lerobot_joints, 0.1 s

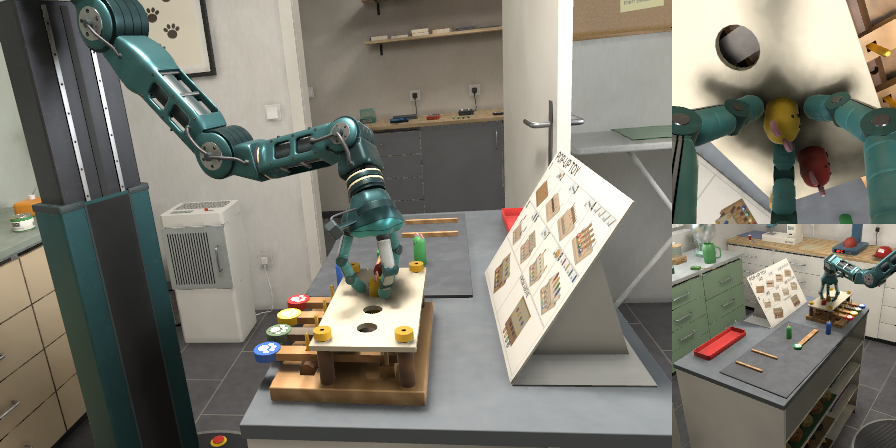R joints -5 36 65 -28 -72 -134, 624 3 112, -1 0 -100, -78 63 1, 37, tips 0 -27 152, 23 13 153, -23 13 153. Torso joints 768. Base. Camera 1058 -725 466, -55 79 -28, 83 54 -10
{"j1.pos": -5.5, "j2.pos": 36.0, "j3.pos": 65.0, "j4.pos": -28.0, "j5.pos": -72.5, "j6.pos": -134.2, "grip.pos": 25, "thumb_x.pos": 0.0, "thumb_y.pos": -27.0, "thumb_z.pos": 152.0, "index_x.pos": 23.1, "index_y.pos": 13.3, "index_z.pos": 152.5, "middle_x.pos": -22.9, "middle_y.pos": 13.2, "middle_z.pos": 152.5, "t1.pos": 768.4, "forward.pos": 0.0, "left.pos": 0.0, "turn_left.pos": 0.0}

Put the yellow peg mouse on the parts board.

{"j1.pos": -5.5, "j2.pos": 35.9, "j3.pos": 65.1, "j4.pos": -28.0, "j5.pos": -72.4, "j6.pos": -134.1, "grip.pos": 16, "thumb_x.pos": 0.0, "thumb_y.pos": -21.0, "thumb_z.pos": 153.0, "index_x.pos": 19.1, "index_y.pos": 11.3, "index_z.pos": 152.5, "middle_x.pos": -18.9, "middle_y.pos": 11.2, "middle_z.pos": 152.5, "t1.pos": 768.4, "forward.pos": 0.0, "left.pos": 0.0, "turn_left.pos": 0.0}
